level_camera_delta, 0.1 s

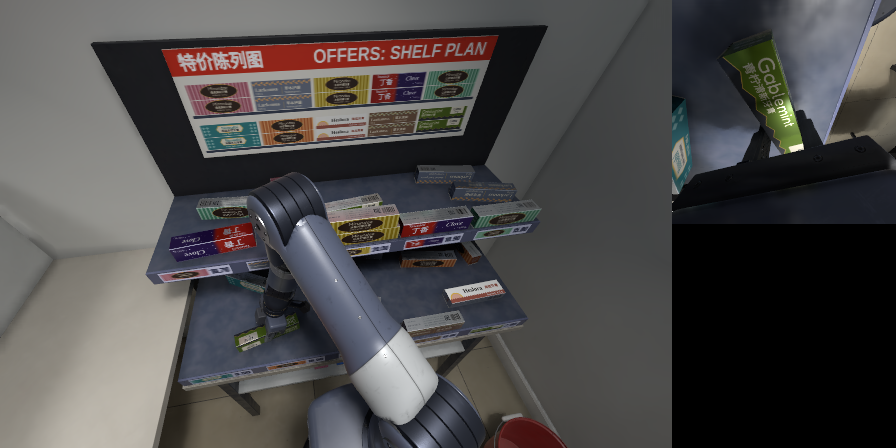R -207 812 340, -31 94 -14, 39 -1 -92, 37. Base. Head -10 46. Camera 840, 0 72 70, 100 0 0

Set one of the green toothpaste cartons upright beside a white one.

R504489501500500498463
